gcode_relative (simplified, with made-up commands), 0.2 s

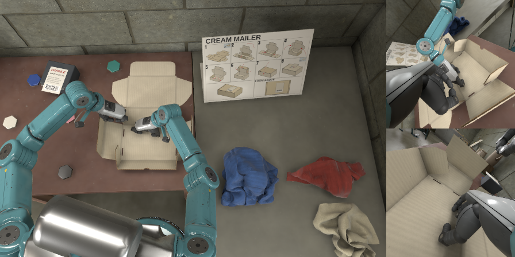R 524 -5 -3, -11 -1 -99, 9 100 -2, 23, tips 17 20 106, 17 72 106, 6 44 73. L 523 94 153, -1 16 -99, -11 98 16, 0, tips 18 -35 106, 19 -55 108, 6 -44 67. Base. Camera 96 -231 1384, 32 3 -95, 7 -100 0

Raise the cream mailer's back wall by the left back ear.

T1 G91 G1 X0.0 Y0.0 Z0.0 A0.0 B0.0 C0.0 S24.7
T2 G91 G1 X-0.7 Y7.4 Z8.0 A0.0 B0.0 C0.0 S12.7
T2 M100 (thumb) -1.1 9.6 -0.1
T2 M100 (index) -2.1 -11.7 -1.1
T2 M100 (middle) 0.0 0.0 4.6
